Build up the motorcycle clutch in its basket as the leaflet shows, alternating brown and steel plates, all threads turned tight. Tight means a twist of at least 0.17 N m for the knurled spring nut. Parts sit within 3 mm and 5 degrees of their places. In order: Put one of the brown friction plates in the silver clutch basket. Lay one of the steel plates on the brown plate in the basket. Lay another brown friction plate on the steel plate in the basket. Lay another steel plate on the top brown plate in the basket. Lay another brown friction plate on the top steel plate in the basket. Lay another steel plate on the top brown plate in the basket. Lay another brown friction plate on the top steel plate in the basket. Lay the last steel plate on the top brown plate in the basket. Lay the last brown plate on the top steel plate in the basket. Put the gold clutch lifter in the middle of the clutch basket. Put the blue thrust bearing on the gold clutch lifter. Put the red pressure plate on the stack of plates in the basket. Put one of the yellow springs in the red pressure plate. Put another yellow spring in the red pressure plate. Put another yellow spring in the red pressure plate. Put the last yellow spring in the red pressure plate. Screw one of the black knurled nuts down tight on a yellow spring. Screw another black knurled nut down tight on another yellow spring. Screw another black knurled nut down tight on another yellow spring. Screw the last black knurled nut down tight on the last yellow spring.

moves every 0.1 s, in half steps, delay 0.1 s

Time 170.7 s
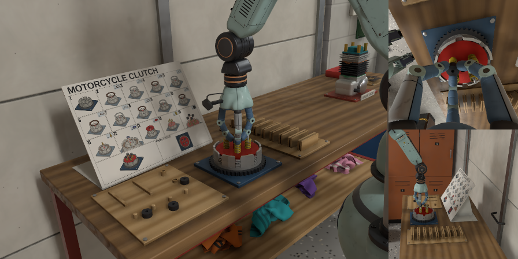C521 R524598479500600500510500599017t500483646i514508646m484508646e563466440

R502502499500612500500
R502502499500614500500
R502502499502612499500
R502502499502612499500
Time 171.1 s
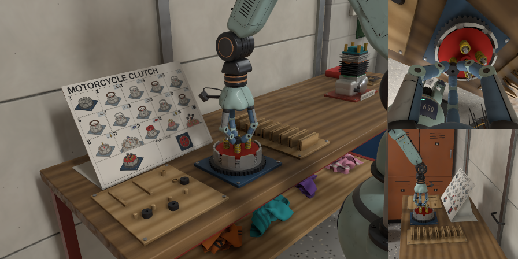C521 R524598479500600500582500557017t500483646i514508646m484508646e563467440

R501502497500612500500
R501502497500614500500t499509496i488498495
R501502497500612500500
R499502498500606500500
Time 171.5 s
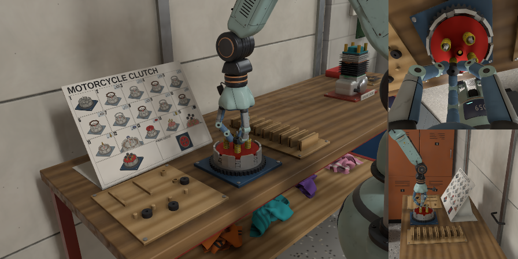C521 R525598479500600500597500476017t500484646i514508646m484508646e563466440

R499502498500566500500
hold
hold
hold
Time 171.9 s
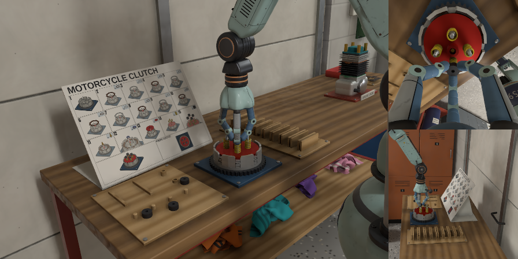C521 R525598479500600500580500440017t500484646i514508646m484508646e563466440

R498498496500484500500t500505498i494499498m507495496
R497496497500462500500t500499500i499500500m501500500
R497494497500428500500t500498500i502501500m498501500
R497492499500396500500t500498500m498501500
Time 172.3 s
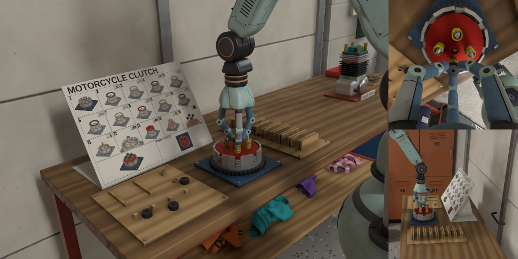C521 R524597479500600500590500457020t500482646i515509647m483509646e563466440

R499494498500382500500
R498498501500382500500
R498500501499382498500m501500500
R500500500499382498500i501500500
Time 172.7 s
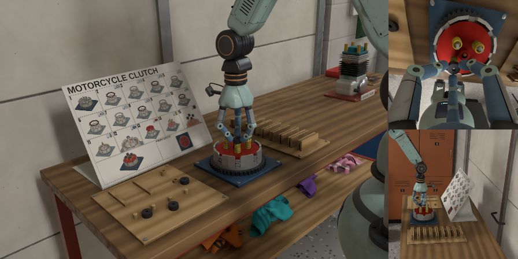C521 R524596479500600500591500542023t500481646i517510647m482510646e563466439

R500500500498380501500t500499500m501500500
R500500500498382501500
R500500500500382500500
R500500500500384500500
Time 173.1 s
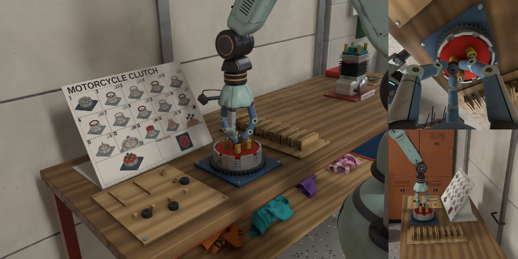C521 R524596479500600500534500594024t500480646i517510647m482510646e563466439

R500500500500382500500
R500500500499382498500
R500500500499382498500
R500500500500380500500
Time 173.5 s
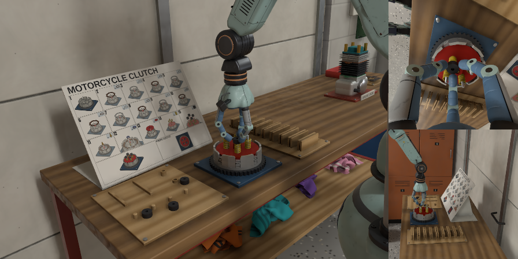C521 R524596479500600500439500579024t500480646i518510647m482510646e563466439

R500500500498382501500m500501500
R500498500499382498500t500499500
R500500500500382500500
R500500500500382500500m499500500
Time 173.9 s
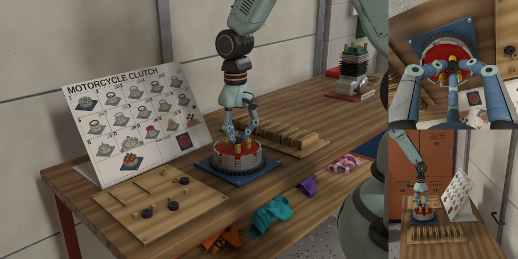C521 R524596479500600500400500502024t500480646i518510647m483510646e563466439

R500500500500382500500
R498500501500382500500
R500500500499382498500
R500500500499380498500
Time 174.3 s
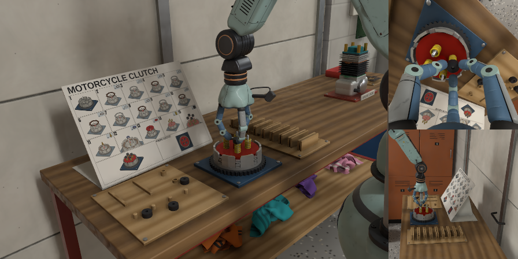C521 R524596479500600500427500431025t500479646i518510647m482510646e564466439

R500502500500382500500
R500506500500380500500
R500506500500382500500
R500506500500392500500
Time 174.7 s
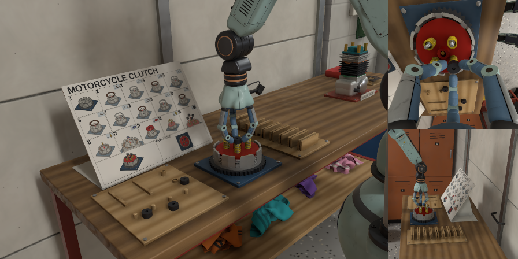C521 R524597479500600500520500402026t500479646i518510647m482510646e563466440

R500504500500430500500
R500502500
R500500500500496500500
hold
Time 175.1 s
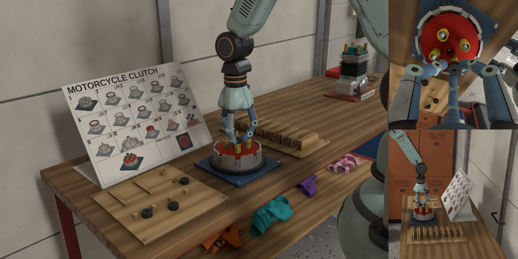C521 R524597479500600500558500419026t500479646i518510647m482510646e563466440

hold
Rt500504501i495497500m504498501
Rt500504500m504498500
Rt500505500i499500500m504498500
Ri498499499
Rt500504498i492496496m506497497
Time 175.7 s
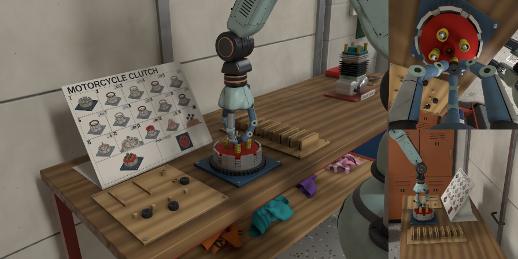C521 R524597479500600500558500419021t500482647i517510648m484509647e563466440

Rt500507497i487492494m511494495
R502500499500502500500
R500500500500514500500t500507497m510495495
R501500502500532500500
R501500502500568500500i488494494
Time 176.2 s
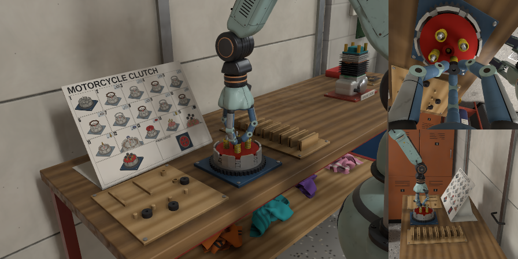C521 R524597479500600500552500414018t500483646i516509647m486508646e563466440

R503500501500600500500
R502500499500616500500t500508496i487494493m511494494
R502500499500618500500t500509496i486493493m512494494
R502500499500618500500t500510495i485492492m514493493
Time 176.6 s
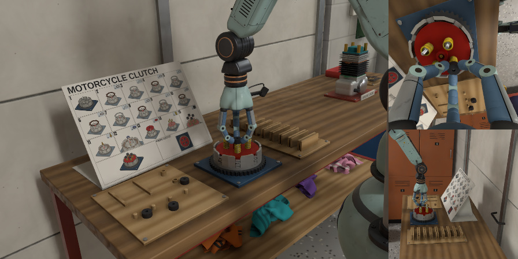C521 R524597479500600500491500400018t500483646i516509647m485508646e563466440

R502500499500618500500
R500500500500618500500
R499500498500618500500
R499500498500620500500
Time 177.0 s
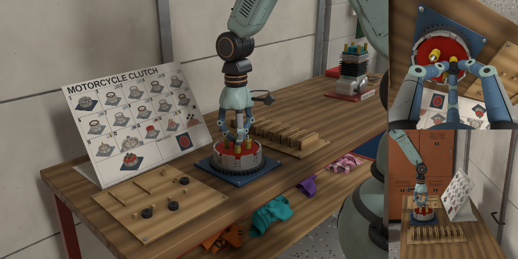C521 R524598479500600500411500454017t500484646i516508647m486507646e563466440

R499500498500618500500
R499500498502618499500
R499500498502618499500
R499500498501618502500
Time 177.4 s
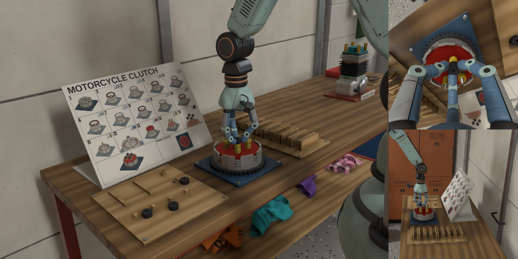C521 R525598479501600500405500531017t500483646i516508647m486507646e563466440

R497500499501620502500
R497500499500620500500
R497500499500620500500
R498500501501618502500
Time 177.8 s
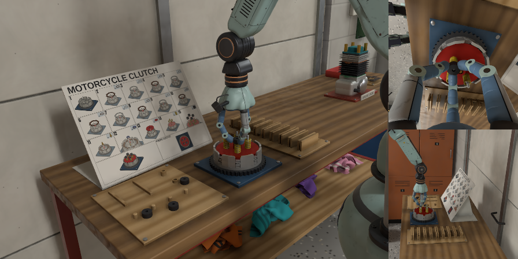C521 R525598479501600500475500597017t500484646i515509647m485507646e563466440

R498500501501618502500
R498500501500618500500
R496500502500618500500
R498500501502618499500
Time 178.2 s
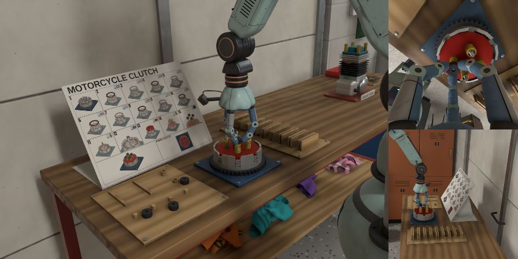C521 R525598479500600499560500580017t500484646i515508647m485507646e563466440

R499500503502620499500i486492493m514495492
R499500503500618500500
R499500503501618502500
R499500503503620501500
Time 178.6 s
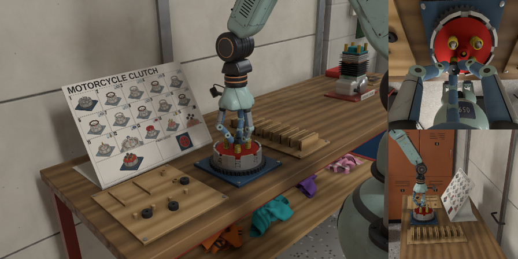C521 R524598478500600499600500504018t500484646i516508647m486508646e563467440

R501500502502612499500
R501500502500568500500
R501500502500524500500
hold
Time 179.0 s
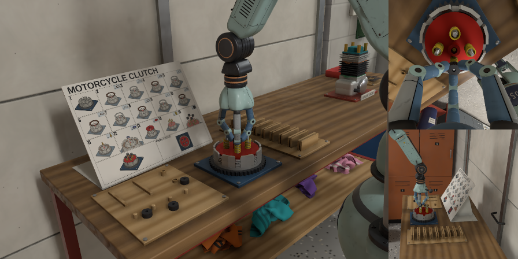C521 R524598479500600500582500443018t500484646i516509647m486508646e563466440

hold
R501496502500482500500t500508497i489494495m510495495
R501494502500462500500t500503499i496498499m504498499
R501492502500428500500t500499500i501500500m499501500
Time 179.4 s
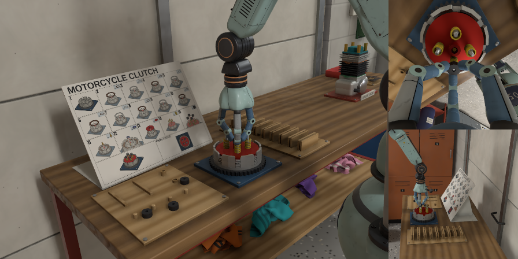C521 R524598479500600500584500446018t500484646i516509647m485508646e563466440

R503490501500396500500t500497500i503500500m498502500
R503492501500384500500
R500498500499382498500m500501499
R500500500499382498500
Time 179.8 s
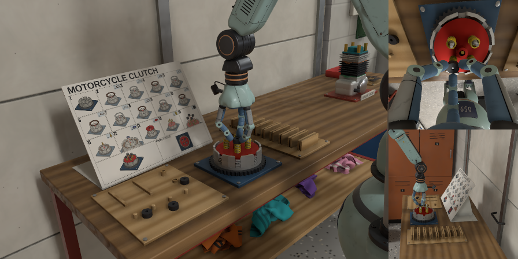C521 R525596479500600501599500511023t500481646i518510647m483509647e564466439

R500500500498382501500i501501500
R500500500498380501500t500499500
R500500500500380500500i500501499
R500500500500380500500t500499500
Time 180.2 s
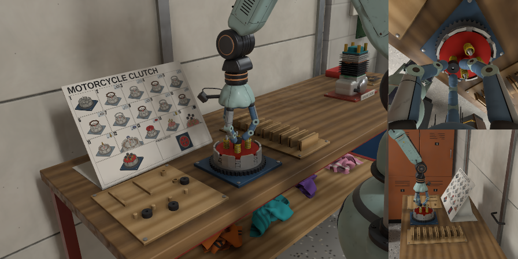C521 R524596479500600500543500590024t500480646i519510647m483510646e564466439

R500500500500382500500t500499500
R500500500499384498500m499501501
R500500500499382498500
R498500501500380500500
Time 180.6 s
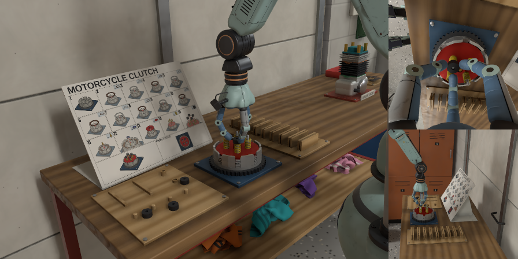C521 R525596479500600500457500590025t500479646i518511646m482510646e564466439

R500500500500380500500
R500500500500382500500
R500500500499382498500
R500500500499382498500
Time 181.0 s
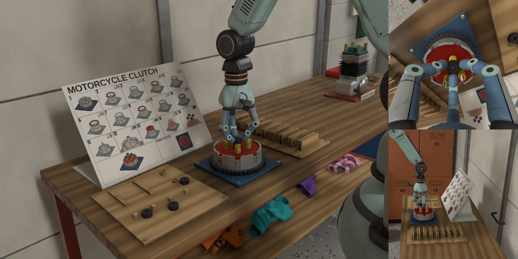C521 R524596479500600500403500523026t500479646i518511646m482511647e564466439

R500500500498382501500
R500500500498382501500
R500500500500382500500
R500500500500384500500
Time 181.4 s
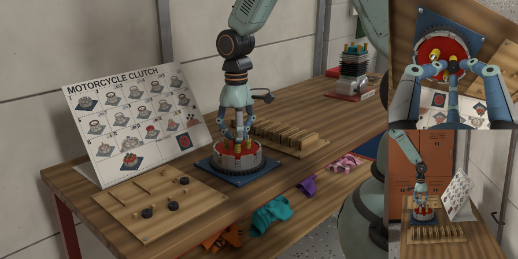C521 R524596479500600500422500438026t500479646i518511646m482511647e564466440

R500502500500382500500
R500504500500380500500
R500506500500380500500
R500506500500382500500
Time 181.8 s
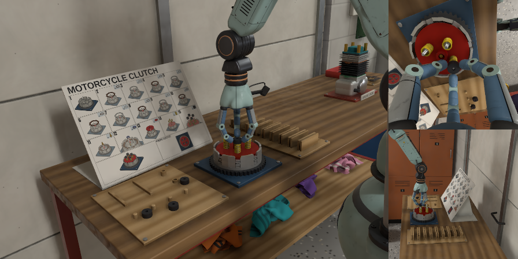C521 R524597479500600500499500400026t500479646i518511646m482511647e563466440

R500506500500390500500
R500504500500430500500
hold
hold
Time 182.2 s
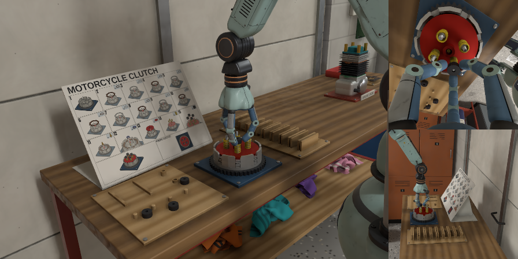C521 R524598479500600500559500419026t500479646i518511646m482511647e563467440

hold
R500500500500500500500t500504500i496498500m505497500
hold
Rt500504500
Rt500505500i501500500m501500499
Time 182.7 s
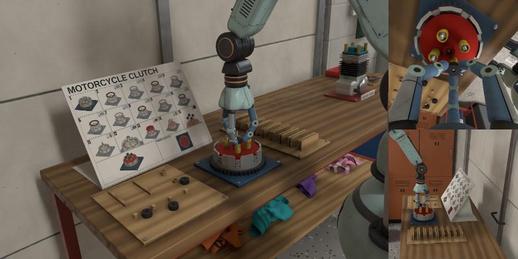C521 R524598479500600500559500420021t500482647i517510647m484509648e563467440

Rt500503499i496498498m506497497
Rt500506497i490494495m511493494
Rt500509494i485491492m516490491
Rt500510495
R500500500500508500500i486493493m515491492
R500500500500520500500i487493493
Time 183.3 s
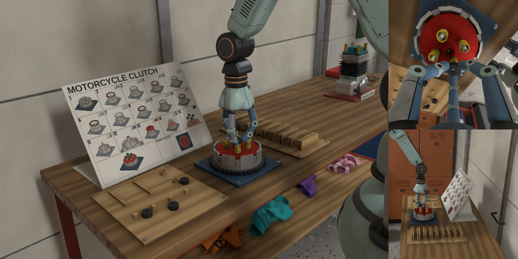C521 R524598479500600500559500419018t500484646i515509646m485509647e563467440

R500500500500546500500
R500498500502580499500
R500498500502604499500
R500500500500610500500
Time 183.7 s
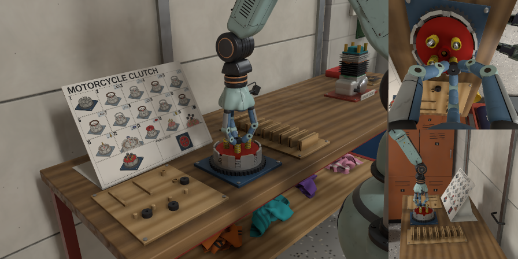C521 R524598479500600500518500402018t500483646i516509646m486509647e563467440

R500500500500612500500
R502498499500612500500m513491493
R502498499501610502500
R500500500500610500500
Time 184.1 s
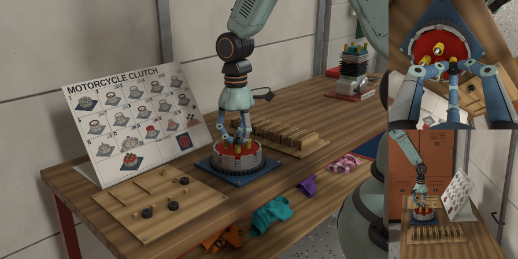C521 R524598479500600500438500421018t500483646i516508646m486509647e563467440

R499500498500610500500
R499498498500610500500
R500498500500612500500
R500500500500610500500
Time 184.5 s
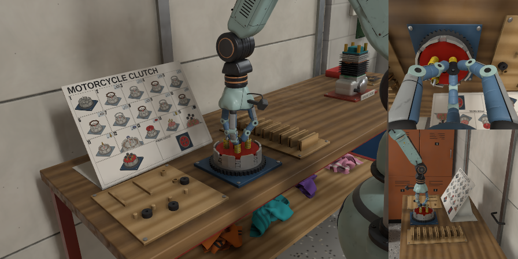C521 R524598479500600500400500493018t500483646i516508646m486509647e563466440

R499498498500610500500
R499498498500610500500
R500500500500612500500i487495494m513490493
R499498498500612500500
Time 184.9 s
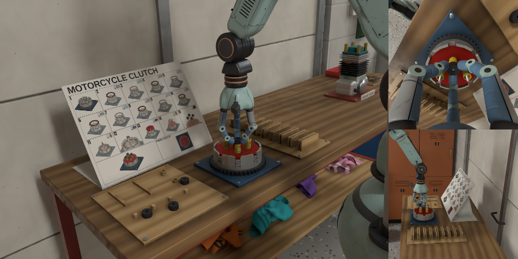C521 R524598479500600500421500561018t500483646i515508646m485509647e563467440

R499498498500610500500
R500500500502610499500
R500498500502612499500
R500498500501610502500
